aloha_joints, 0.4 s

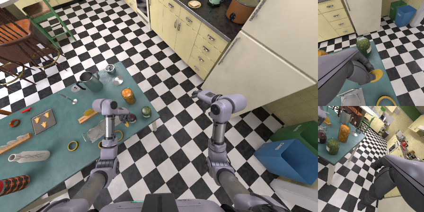R joints 9 11 127 27 -100 -15, 460 -250 286, 0 0 -100, 87 50 0, 96, tips 15 -12 123, 26 105 124, 5 106 125, -16 106 122, -40 102 103. L joints 10 5 100 31 -111 -32, 395 229 143, -49 5 -87, -57 74 36, 0, tips 15 -41 124, 21 -56 125, 5 -55 125, -11 -51 121, -29 -52 110. Torso joints 661. Base. Camera 216 -2 888, 37 -1 -93, -3 -100 0
[0.181, 0.087, 1.748, 0.545, -1.944, -0.553, 0.00, 0.015, -0.041, 0.124, 0.021, -0.056, 0.125, 0.005, -0.055, 0.125, -0.011, -0.051, 0.121, -0.029, -0.052, 0.110, 0.149, 0.184, 2.221, 0.478, -1.737, -0.261, 1.00, 0.015, -0.012, 0.123, 0.026, 0.105, 0.124, 0.005, 0.106, 0.125, -0.016, 0.106, 0.122, -0.040, 0.102, 0.103, 0.661, 0.000, 0.000, 0.000]

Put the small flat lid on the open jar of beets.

[0.285, 0.009, 1.609, 0.286, -1.935, -0.063, 0.00, 0.016, -0.053, 0.120, 0.020, -0.049, 0.123, 0.005, -0.053, 0.123, -0.011, -0.049, 0.121, -0.029, -0.052, 0.110, 0.150, 0.184, 2.220, 0.479, -1.738, -0.260, 1.00, 0.015, -0.012, 0.123, 0.026, 0.105, 0.124, 0.005, 0.106, 0.125, -0.016, 0.106, 0.122, -0.040, 0.102, 0.103, 0.661, 0.000, 0.000, 0.000]
